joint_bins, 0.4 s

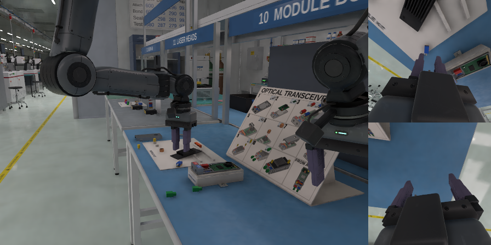R joints -28 35 -6 130 -63 -70 88, 258 -260 146, 26 -3 -97, 3 -100 4, 94. L joints -20 -4 12 109 -22 -88 34, 304 277 71, 1 -1 -100, 41 -91 1, 30. Torso joints 610. Base. Camera -209 -427 341, 58 78 -21, 80 -60 0

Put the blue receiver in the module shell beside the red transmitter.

128 128 128 128 128 128 128 255 131 132 129 111 137 140 137 81 128 128 128 128
